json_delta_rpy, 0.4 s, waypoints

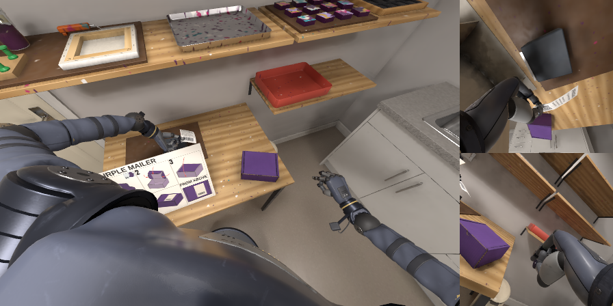R 498 -220 163, 53 47 -71, 53 47 70, 0, tips 21 44 80, 18 48 125, 6 43 74, -10 40 66, -22 39 60. L 454 420 171, 63 -67 -39, 45 -10 89, 0, tips 15 -39 124, 17 -50 125, 7 -44 67, -10 -42 59, -22 -40 54. Base. Head 22 58. Camera 114 26 795, 49 20 -85, 37 -93 0

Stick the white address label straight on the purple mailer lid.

{"right": {"thumb": {"thumb_x": 0.8, "thumb_y": 0.2, "thumb_z": 0.5}, "index": {"index_x": -0.4, "index_y": 0.8, "index_z": -0.2}, "middle": {"middle_x": 0.0, "middle_y": -0.2, "middle_z": 0.3}, "ring": {"ring_x": 0.0, "ring_y": 0.0, "ring_z": -0.1}, "little": {"little_x": 0.1, "little_y": 0.0, "little_z": -0.1}}, "left": {"position": {"x": 100.2, "y": -102.0, "z": 20.5}, "rotation": {"roll": -1.1, "pitch": -0.3, "yaw": -2.0}, "thumb": {"thumb_x": 0.4, "thumb_y": -5.0, "thumb_z": -1.1}, "index": {"index_x": 0.6, "index_y": 5.2, "index_z": -1.6}, "middle": {"middle_x": 0.0, "middle_y": 0.0, "middle_z": -0.1}, "ring": {"ring_x": 0.4, "ring_y": 0.3, "ring_z": 0.3}, "little": {"little_x": 0.3, "little_y": 0.0, "little_z": 0.3}}, "base": {"forward": 0.1, "left": 0.0, "turn_left": 0.0}}
